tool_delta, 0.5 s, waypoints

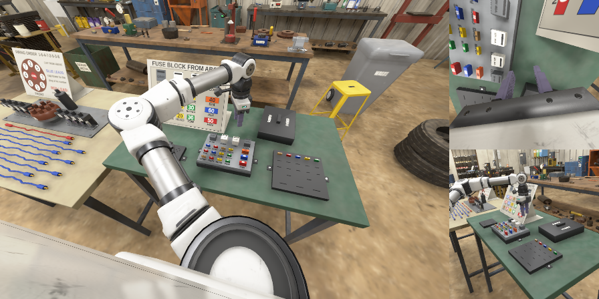R 60 424 520, 0 100 0, -21 0 98, 40. Base. Camera 542, 0 77 64, 100 0 0

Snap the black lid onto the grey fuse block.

R357520504500499437500
